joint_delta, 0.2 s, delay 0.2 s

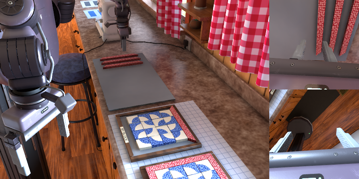R joints -22 140 25 101 -71 43 130, 468 -335 361, 0 0 -100, 0 -100 0, 110. L joints 68 129 -95 96 -66 11 97, 110 651 137, 1 -1 -100, -61 79 -1, 40. Torso joints 908. Base. Camera 826 -625 762, -39 76 -53, 90 44 -2

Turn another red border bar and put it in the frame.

R499500500499500500499500 L495504489466503509502500 B500500500
